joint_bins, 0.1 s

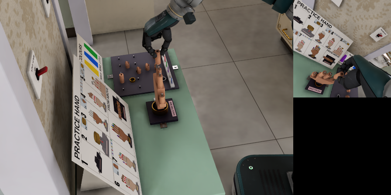R joints 111 27 -88 101 75 -87 72, 557 17 255, 0 -1 -100, 100 4 0, 7, tips 14 35 124, 24 57 125, 6 58 125, -10 42 56, -22 42 51. Torso joints 598. Base. Camera 527 902 905, 6 -72 -69, -100 -3 -6

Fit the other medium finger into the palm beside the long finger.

127 129 128 129 127 129 129 0 128 128 128 128 128 128 128 128 128 128 128 128 128 128 128 128 128 128 128
